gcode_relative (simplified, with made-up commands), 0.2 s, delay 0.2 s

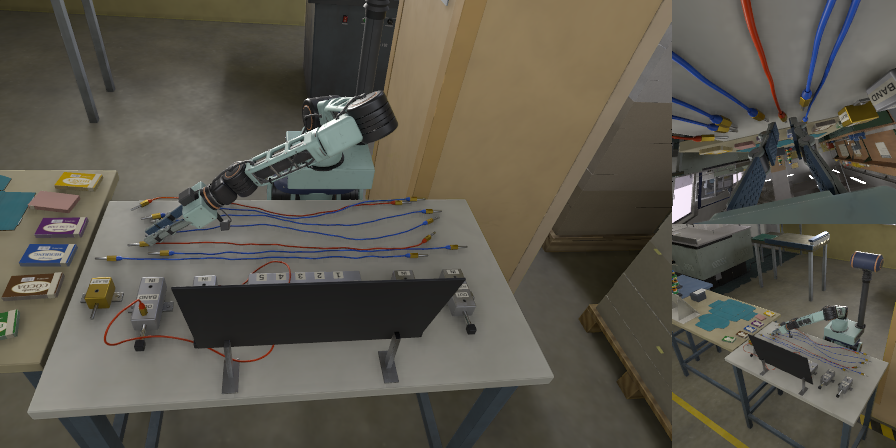R 342 -456 969, 8 -82 -57, 99 10 -1, 22. Base. Camera 1202 -153 1809, -72 14 -68, 11 99 9

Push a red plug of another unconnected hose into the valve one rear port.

G91 G1 X0.0 Y-0.2 Z-5.2
